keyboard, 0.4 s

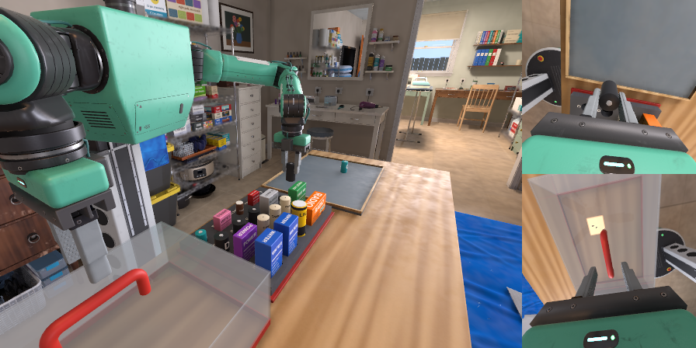R -202 199 226, 0 100 0, -85 0 53, 46. L 98 318 795, 0 100 1, 86 0 -52, 33. Camera 608, 0 39 92, 100 1 0

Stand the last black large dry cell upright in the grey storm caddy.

R> s1 L> a32 f13 s71 e1 x3
